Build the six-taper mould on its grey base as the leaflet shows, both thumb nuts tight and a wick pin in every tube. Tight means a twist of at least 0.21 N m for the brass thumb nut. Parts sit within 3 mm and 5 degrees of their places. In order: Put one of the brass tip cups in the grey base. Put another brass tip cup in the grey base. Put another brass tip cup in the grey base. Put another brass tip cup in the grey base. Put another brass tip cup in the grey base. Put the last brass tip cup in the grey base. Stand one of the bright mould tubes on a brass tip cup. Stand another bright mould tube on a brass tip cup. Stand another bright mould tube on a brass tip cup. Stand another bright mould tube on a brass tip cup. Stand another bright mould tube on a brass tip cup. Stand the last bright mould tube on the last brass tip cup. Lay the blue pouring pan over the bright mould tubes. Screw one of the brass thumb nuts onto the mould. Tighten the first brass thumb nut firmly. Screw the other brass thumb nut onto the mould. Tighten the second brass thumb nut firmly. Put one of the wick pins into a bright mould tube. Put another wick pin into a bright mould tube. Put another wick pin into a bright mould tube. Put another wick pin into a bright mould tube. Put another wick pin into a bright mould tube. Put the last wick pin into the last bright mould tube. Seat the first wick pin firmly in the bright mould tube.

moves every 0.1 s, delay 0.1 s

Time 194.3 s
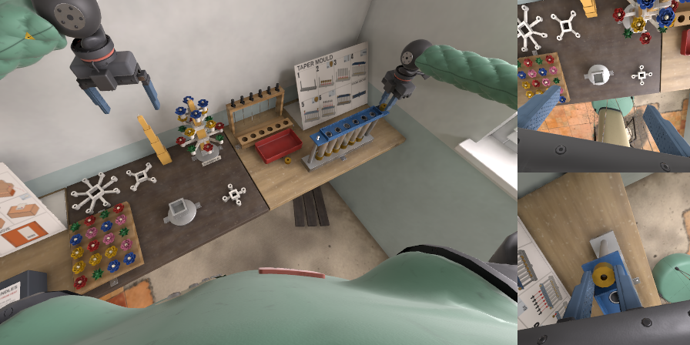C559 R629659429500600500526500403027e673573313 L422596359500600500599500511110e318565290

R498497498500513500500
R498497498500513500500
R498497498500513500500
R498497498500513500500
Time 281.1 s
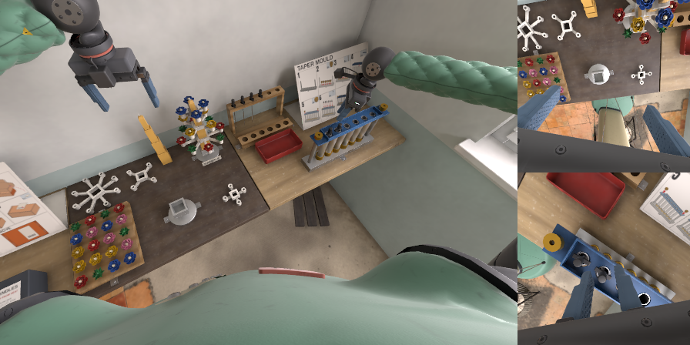C559 R571646408481598507534500594028e670569320 L422594360500600500599500511110e318564292

R457494534500524500500
R457497533500523500500
R458497532501523500500
R458499532501524500500e456510542
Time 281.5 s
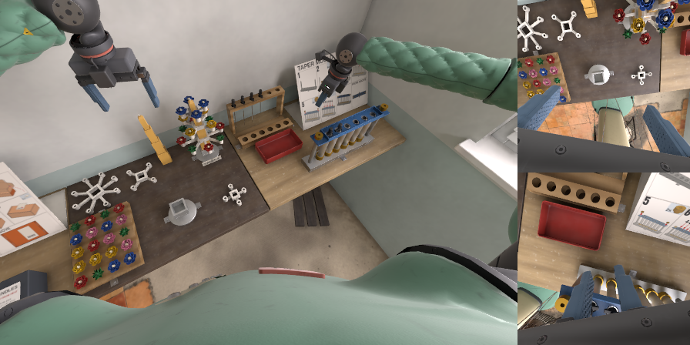C559 R552644424485598514567500574028e657573335 L422595359500600500599500511110e319564291

R458500531501524500500
R456499532501524500500
R457499531500523500500
R457499531500523500500
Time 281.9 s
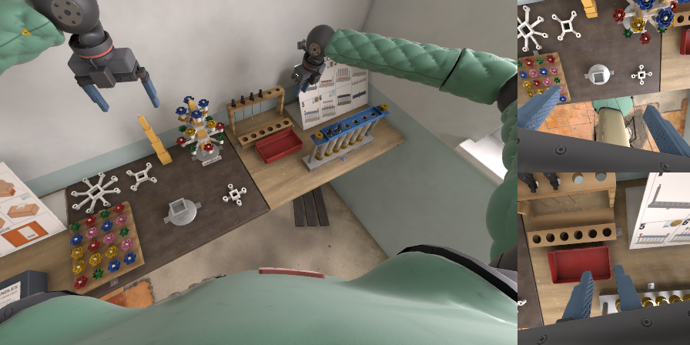C559 R536644437490598518586500550028e639577350 L422595359500600500599500511110e319564291

R457500530501523500500e443509535
R457502529501523500500e442507532
R458503529501524500500e439508530
R459508527501524500500e437511526
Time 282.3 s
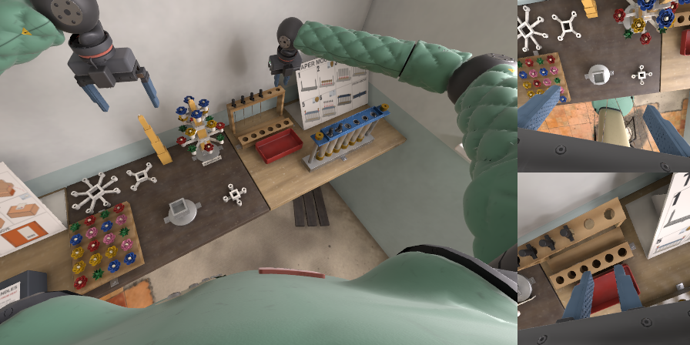C559 R518645450496598520598500518028e618579362 L422595359500600500599500511110e319564291

R463514525501522500500e439513521
R474521517500519500500
R486525510501515500500
R496522503501509500500
